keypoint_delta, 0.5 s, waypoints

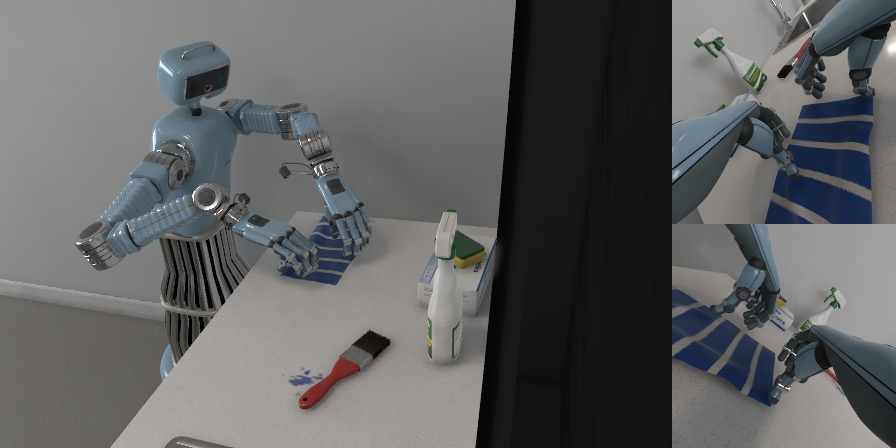R -154 723 1110, 15 99 -8, 88 -17 -44, 60, tips 16 51 128, 25 127 127, 7 128 127, -11 128 122, -27 131 107. L -45 718 1197, -3 99 14, -42 -14 90, 59, tips 16 -51 128, 25 -127 128, 7 -127 127, -11 -128 123, -27 -131 106. Camera 758, -4 49 87, 100 8 0

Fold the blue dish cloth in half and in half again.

R500513500496500502504498498t500500500i500500500m500500500r500501500l500500500 L500522498500499504502500495t500500500i500500500m500500500r500500500l500500500
